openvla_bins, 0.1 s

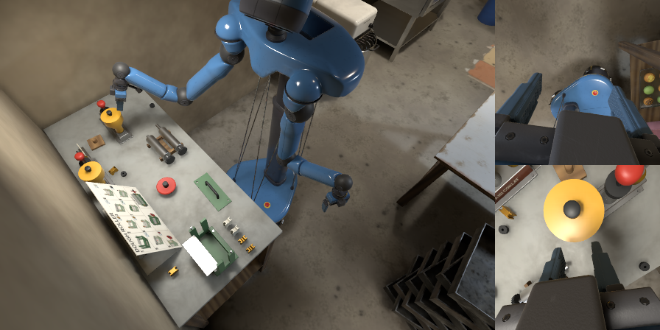R -659 -309 1482, -37 56 74, -28 -83 49, 39. L 427 201 1427, 5 56 83, -94 30 -14, 94. Base. Camera 1380, 1 -51 -86

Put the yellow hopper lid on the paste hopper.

141 126 132 125 128 139 105 128 128 128 128 128 128 255 128 128 128
